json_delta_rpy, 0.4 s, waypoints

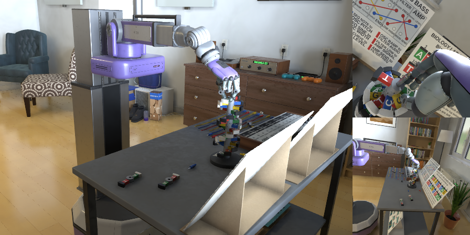R 728 -141 258, 3 10 -99, 100 -1 3, 16, tips 15 31 122, 23 63 122, 7 61 123, -7 28 65, -17 31 56. Base. Camera 1260 -1090 525, -60 74 -31, 77 63 3

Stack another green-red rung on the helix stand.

{"arm": {"position": {"x": -17.2, "y": -15.3, "z": 26.1}, "rotation": {"roll": 0.0, "pitch": 0.1, "yaw": 4.0}, "grip": 0.32, "thumb": {"thumb_x": 0.1, "thumb_y": -5.8, "thumb_z": -0.1}, "index": {"index_x": 0.0, "index_y": 7.7, "index_z": 1.0}, "middle": {"middle_x": 0.0, "middle_y": 8.7, "middle_z": -0.2}, "ring": {"ring_x": -0.7, "ring_y": 1.7, "ring_z": 7.8}, "little": {"little_x": -0.1, "little_y": 0.9, "little_z": 8.6}}, "base": {"forward": 0.0, "left": 0.2, "turn_left": 0.0}}
